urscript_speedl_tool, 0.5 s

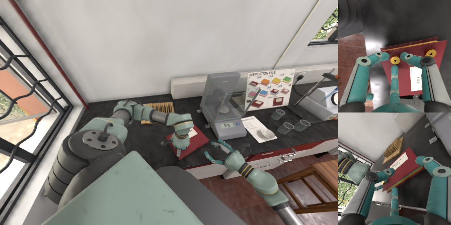R 236 548 300, -57 15 81, 24 97 -1, 69, tips 0 -8 147, 53 28 147, -51 30 147. L 57 605 305, 0 100 0, -75 0 66, 30, tips 0 24 146, 20 -11 146, -20 -11 147. Base. Head 43 45. Camera 1527, 0 71 70, 100 0 0

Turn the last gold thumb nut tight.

speedl(in_tool([0.000, 0.000, 0.000, 0.00, 0.00, 0.00]), a=5) # right
rq_move(131) # right
set_thumb([0.000, 0.000, 0.000]) # right
set_index([0.000, 0.000, 0.000]) # right
set_middle([0.000, 0.000, 0.000]) # right
speedl(in_tool([-0.001, 0.000, 0.001, 0.00, 0.00, 0.32]), a=5) # left
rq_move(224) # left
set_thumb([0.000, -0.017, 0.001]) # left
set_index([-0.011, 0.005, 0.000]) # left
set_middle([0.016, 0.008, 0.000]) # left
set_base([0.000, 0.000, 0.000])
set_head([0.00, 0.00])
